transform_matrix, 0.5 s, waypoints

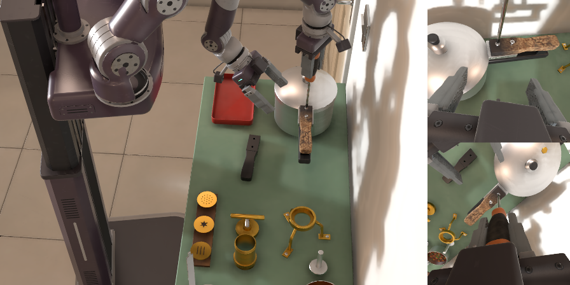R 517 -45 298, 0 0 -100, 69 72 0, 30. L 435 -11 176, 66 -35 -67, -47 -88 -1, 94. Base. Camera 185 -1315 1534, 4 65 -76, 100 -9 -2
right matrix: -0.725 0.689 -0.002 0.517 0.689 0.725 0.000 -0.045 0.001 -0.001 -1.000 0.298; gripper: 0.030
left matrix: 0.591 -0.471 0.656 0.435 -0.320 -0.882 -0.345 -0.011 0.741 -0.006 -0.672 0.176; gripper: 0.094
base: 0.000 0.000 0.000

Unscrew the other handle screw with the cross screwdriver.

right matrix: 0.238 0.971 -0.001 0.514 0.971 -0.238 0.002 -0.045 0.001 -0.001 -1.000 0.301; gripper: 0.021
left matrix: 0.590 -0.471 0.656 0.434 -0.320 -0.882 -0.345 -0.012 0.741 -0.006 -0.671 0.176
